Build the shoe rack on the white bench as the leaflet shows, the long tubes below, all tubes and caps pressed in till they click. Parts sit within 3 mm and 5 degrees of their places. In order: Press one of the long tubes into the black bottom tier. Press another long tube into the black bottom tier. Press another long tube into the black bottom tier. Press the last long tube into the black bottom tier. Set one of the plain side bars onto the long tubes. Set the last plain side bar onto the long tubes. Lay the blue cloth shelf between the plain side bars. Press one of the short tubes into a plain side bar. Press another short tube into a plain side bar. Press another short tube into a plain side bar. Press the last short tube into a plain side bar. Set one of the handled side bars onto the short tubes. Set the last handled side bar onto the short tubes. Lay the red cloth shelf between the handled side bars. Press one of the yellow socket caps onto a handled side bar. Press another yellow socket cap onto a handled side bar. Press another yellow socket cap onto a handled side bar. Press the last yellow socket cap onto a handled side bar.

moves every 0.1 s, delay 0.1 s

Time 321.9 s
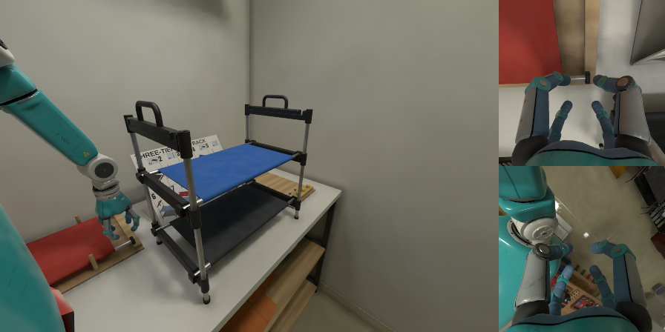C523 R532435148514598487432500427040t500473623i527500623m500527623r473500623e590409165 L404604368499600506497493600048t500531623i531500623m500469623r468500623e395486331 E543523

L499504500503500501500
L499509499506500501500e507503505
L501513498507500500500e509506506
L501515498507500500500e507511504
L500517497507500500500e502514499
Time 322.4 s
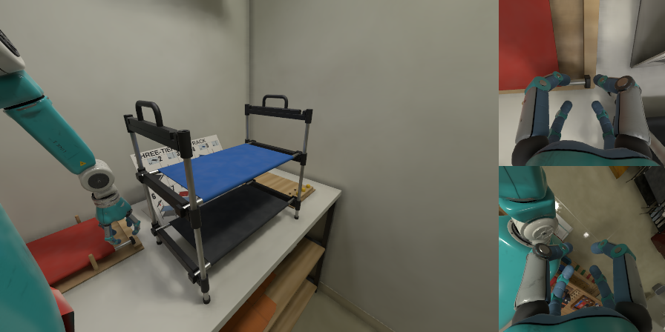C523 R532435148514598487432500427040t500473623i527500623m500527623r473500623e590409165 L403608368498599515497485599049t500531623i531500623m500469623r468500623e397488332 E543523

L500517498505499500500e499518496
L499518499e501521497
L499514500
L500508500
L500503500
